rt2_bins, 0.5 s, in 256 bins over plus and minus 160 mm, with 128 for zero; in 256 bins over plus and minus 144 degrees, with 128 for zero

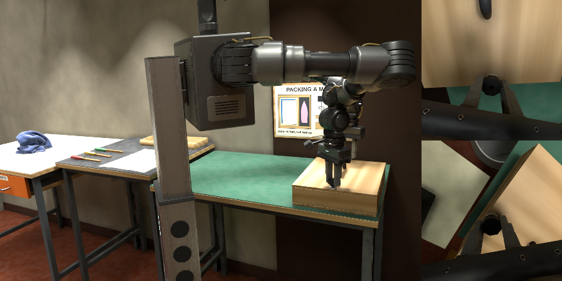R 403 -164 104, 0 0 -100, -7 100 0, 30. L 626 71 104, 0 0 -100, -50 87 0, 30. Base. Camera -230 -1143 535, 22 95 -23, 97 -24 -7

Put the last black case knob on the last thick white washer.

0 127 128 128 128 128 74 255 128 128 128 128 128 75 255 128 128 128
